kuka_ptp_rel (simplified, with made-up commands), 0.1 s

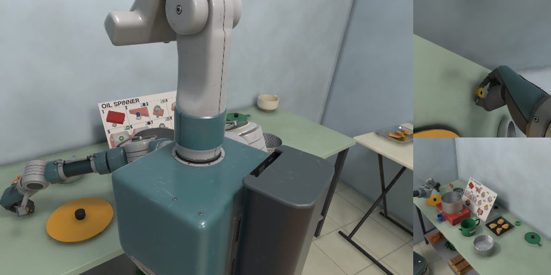R joints 65 3 -81 47 39 -43 8, 729 63 798, 25 -27 -93, 74 67 0, 12, tips 15 26 124, 15 64 125, 6 44 72, -10 41 65, -22 39 58. Torso joints 699. Base. Camera -165 294 1488, 51 -73 -46, -80 -59 6

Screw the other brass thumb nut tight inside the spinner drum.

PTP_REL {A1 0.07, A2 0.25, A3 0.02, A4 0.57, A5 -0.09, A6 -0.31, A7 0.21}
GRIP(0.0)
SET_middle({middle_x 0.0, middle_y 0.1, middle_z -1.7})
SET_ring({ring_x 0.0, ring_y 0.0, ring_z -1.7})
